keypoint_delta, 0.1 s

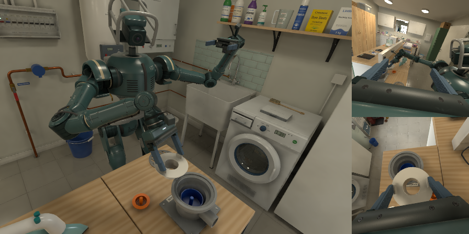R 30 408 453, 47 82 -33, -59 1 -81, 89. L 214 96 925, -67 7 -74, -74 1 67, 110. Base. Camera 595, 5 48 88, 99 -11 0

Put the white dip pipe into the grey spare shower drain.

R550508482494500480497498503 L500500500
